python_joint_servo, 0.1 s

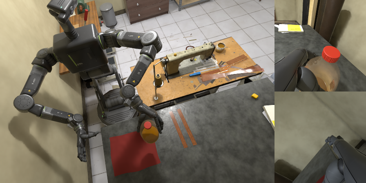R joints 88 28 -129 93 -33 -61 -134, 615 -57 162, 59 81 -1, 81 -59 0, 96, tips 15 -36 107, 21 130 107, 4 130 108, -13 131 104, -30 123 86. L joints 112 43 -114 93 46 -70 151, 658 286 294, 71 -23 -66, -30 -95 0, 93, tips 14 11 123, 20 -99 126, 3 -95 126, -12 -97 121, -28 -98 106. Torso joints 350. Camera 862 275 1039, -51 1 -86, 25 96 -14
right.servo_j([1.534, 0.485, -2.245, 1.624, -0.568, -1.061, -2.331])
right.gripper.move(0.096)
right.move_thumb(0.015, -0.036, 0.107)
right.move_index(0.021, 0.130, 0.107)
right.move_middle(0.004, 0.130, 0.108)
right.move_ring(-0.013, 0.131, 0.104)
right.move_little(-0.030, 0.123, 0.086)
left.servo_j([1.962, 0.746, -1.994, 1.618, 0.808, -1.229, 2.637])
left.gripper.move(0.093)
left.move_thumb(0.014, 0.011, 0.123)
left.move_index(0.020, -0.099, 0.126)
left.move_middle(0.003, -0.095, 0.126)
left.move_ring(-0.012, -0.097, 0.121)
left.move_little(-0.028, -0.098, 0.106)
torso.move(0.350)

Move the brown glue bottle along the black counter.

right.servo_j([1.535, 0.486, -2.245, 1.626, -0.568, -1.061, -2.331])
right.move_thumb(0.014, -0.036, 0.107)
right.move_index(0.021, 0.129, 0.107)
right.move_ring(-0.013, 0.130, 0.105)
right.move_little(-0.031, 0.125, 0.083)
left.servo_j([1.938, 0.666, -1.973, 1.607, 0.801, -1.192, 2.640])
left.gripper.move(0.078)
left.move_thumb(0.016, -0.027, 0.126)
left.move_index(0.019, -0.076, 0.129)
left.move_middle(0.004, -0.086, 0.127)
left.move_little(-0.027, -0.099, 0.106)
